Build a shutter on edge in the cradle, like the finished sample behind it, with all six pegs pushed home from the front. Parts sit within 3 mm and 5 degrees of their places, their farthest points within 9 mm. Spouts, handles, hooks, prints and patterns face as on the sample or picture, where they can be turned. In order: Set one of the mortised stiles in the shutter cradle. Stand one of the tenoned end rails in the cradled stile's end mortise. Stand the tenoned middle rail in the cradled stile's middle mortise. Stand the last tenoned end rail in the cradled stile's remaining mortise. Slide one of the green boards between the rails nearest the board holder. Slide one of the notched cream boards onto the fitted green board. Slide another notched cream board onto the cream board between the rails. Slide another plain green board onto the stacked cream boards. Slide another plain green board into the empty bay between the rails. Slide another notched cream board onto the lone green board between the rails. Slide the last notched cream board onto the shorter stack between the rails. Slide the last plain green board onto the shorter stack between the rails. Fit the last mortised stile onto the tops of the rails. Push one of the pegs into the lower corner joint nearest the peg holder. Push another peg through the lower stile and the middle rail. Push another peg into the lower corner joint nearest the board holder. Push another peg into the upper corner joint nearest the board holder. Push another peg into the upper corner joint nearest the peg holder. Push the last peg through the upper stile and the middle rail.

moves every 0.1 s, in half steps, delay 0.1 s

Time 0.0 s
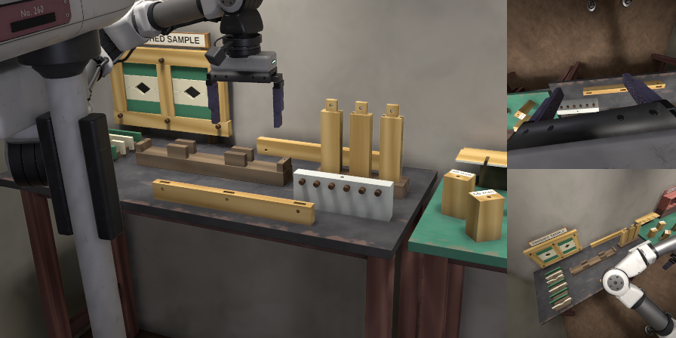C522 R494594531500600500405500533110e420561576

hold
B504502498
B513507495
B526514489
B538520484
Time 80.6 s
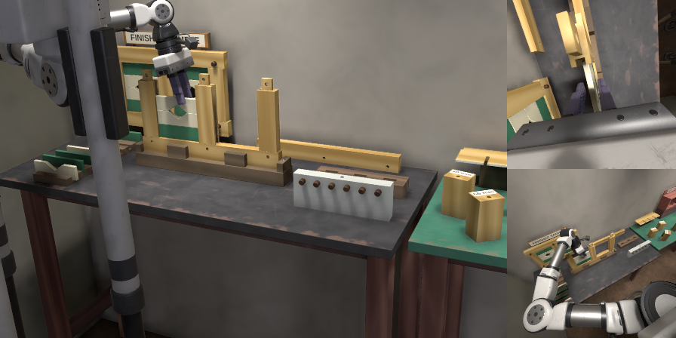C522 R452615651521597490456500410024e362563611

R483474540
R470492565
R461506583
R452516588
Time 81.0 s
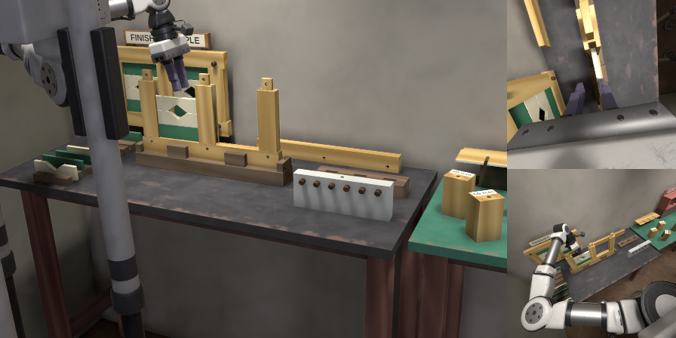C522 R448609659521597490456500410027e363560612

R445520588
R437524584
R430528576
R426532570
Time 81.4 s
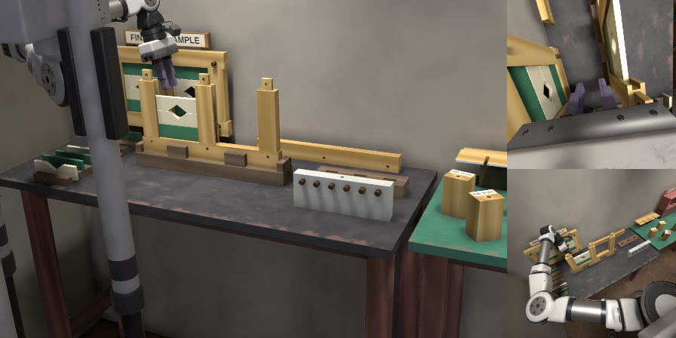C522 R437612677521597489456500410027e367563614

R423536562503500501500
R420542557
R418548551
R419554548
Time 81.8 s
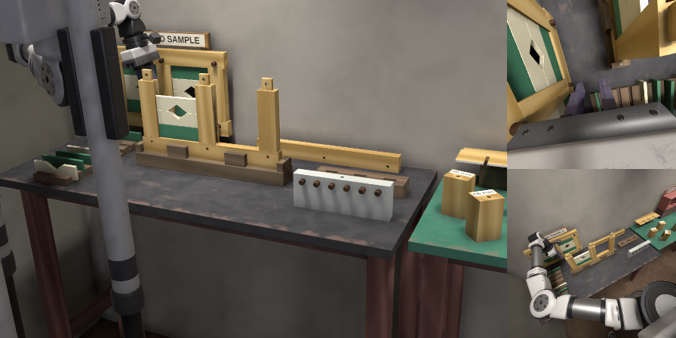C522 R422620690521597489456500410027e369567615

R425560542
R431568537
R445574529
R463574520
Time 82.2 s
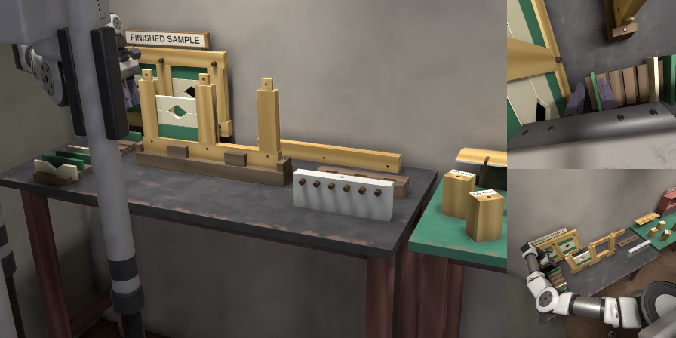C522 R406632699521597489456500410027e372573617

R480560510
R493542504
R500522500
hold
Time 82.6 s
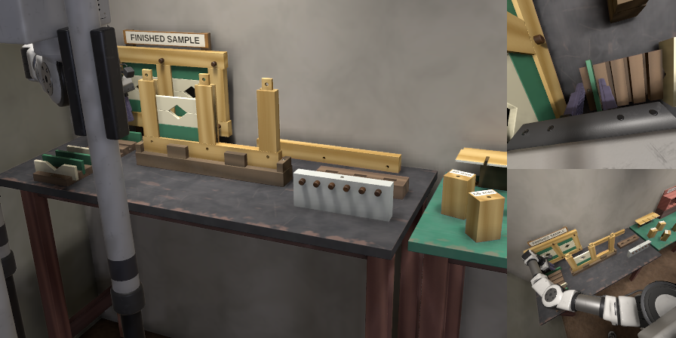C522 R401645702521597489455500410027e375579619

hold
hold
hold
R501520502
R500542500
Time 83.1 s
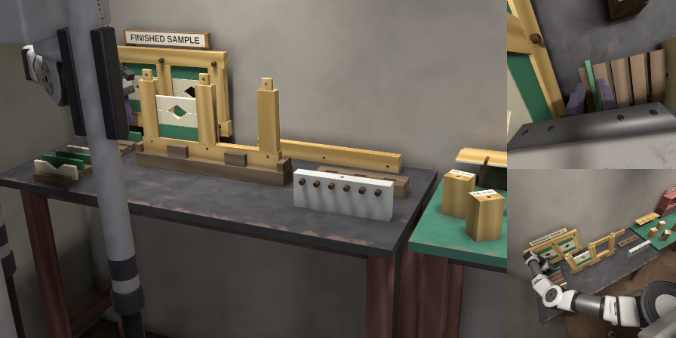C522 R401646701521597490455500410027e375579619

R500552500
R500544500502502499500
R500526500
R500510500500500500500
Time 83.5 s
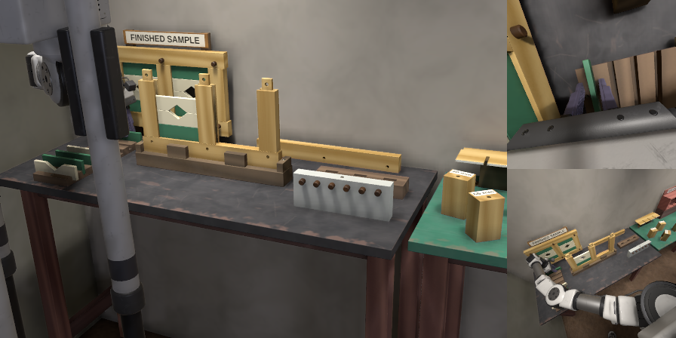C522 R401654702521597490455501411027e377584619

hold
R500500500500500500473
hold
hold
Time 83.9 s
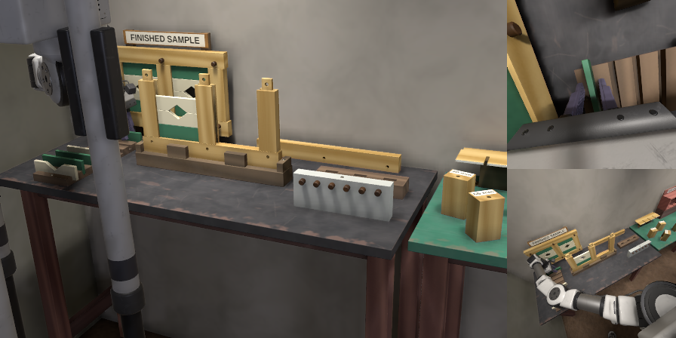C522 R401656702521597490455501411027e377584619

hold
hold
hold
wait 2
R502478499
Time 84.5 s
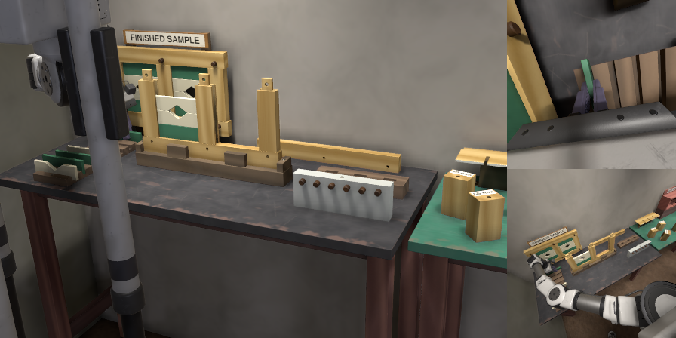C522 R400656702521597490455501411008e377584619

R503454498
R513428487
R525416472
R538414459
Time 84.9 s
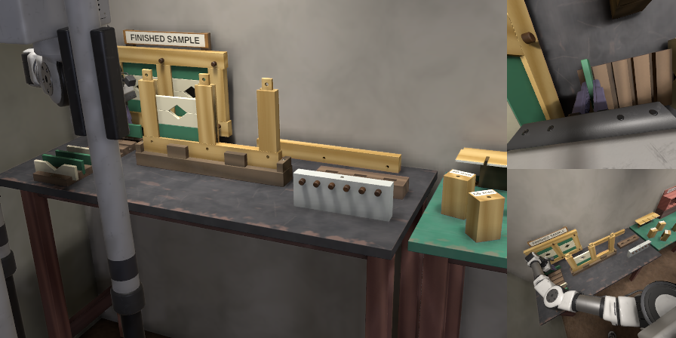C522 R402648701521597490455501411008e374580618

R548418452
R556422447
R558424443
R559424445
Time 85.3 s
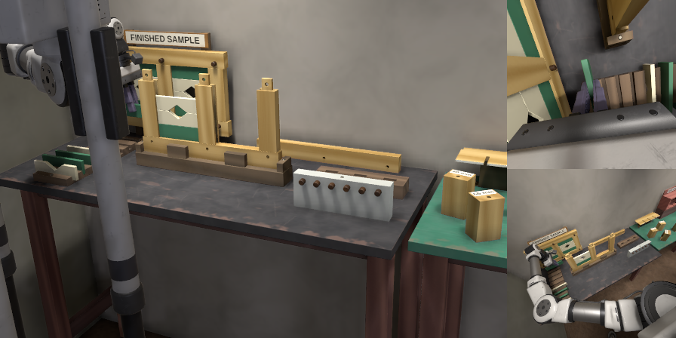C522 R411631691521597491455501411008e365572613

R559426445
R562428445
R563428447
R564428449
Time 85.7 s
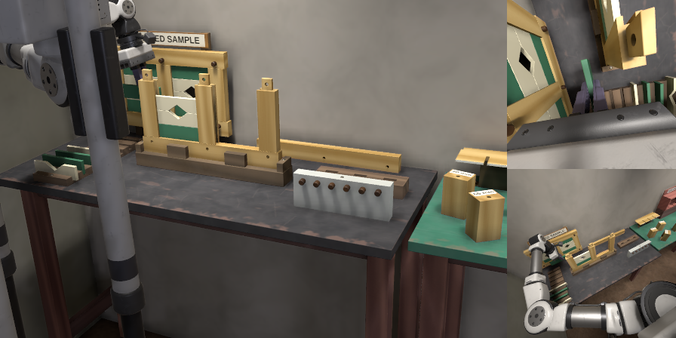C522 R423615680521597491455501411008e361565610

R564428449
R564426449
R563428447
R562436441
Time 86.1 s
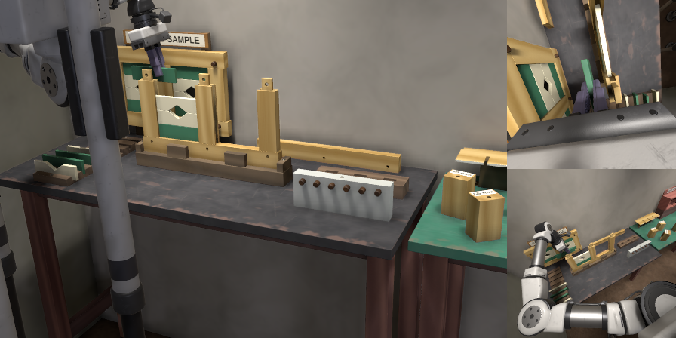C522 R436600669521597491455501411008e362557610

R560448435
R551468436
R541490445
R525516465
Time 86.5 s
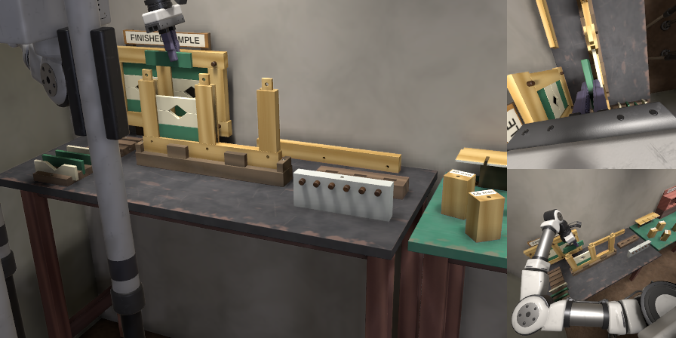C522 R448589656521597491455502411008e364550610

R511536483
R502542496
R500538500
R500522500
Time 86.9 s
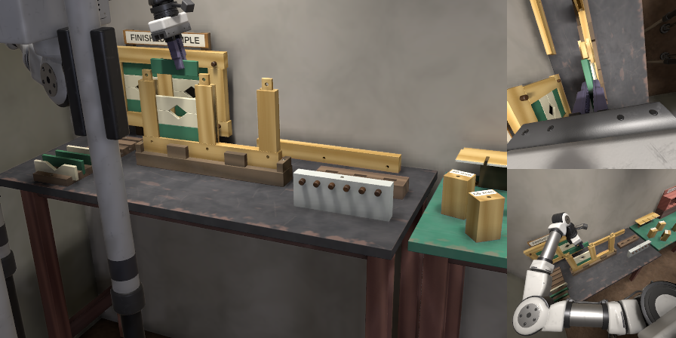C522 R452595651522597491455501411008e363552610

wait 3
R500500500
hold
hold
R500504500498500501500
R498508501497500502500
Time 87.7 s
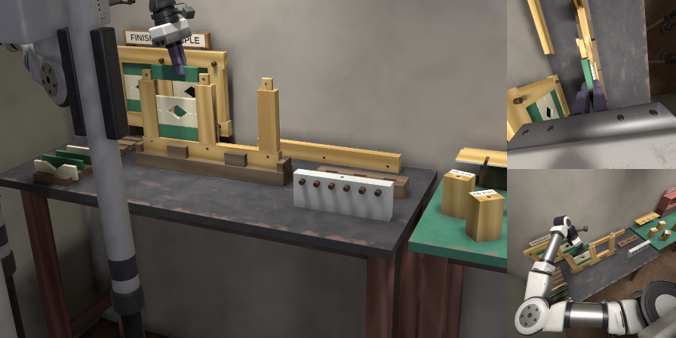C522 R452598651522597491455501411008e363554610

R498514501
R500518500
hold
R500504500
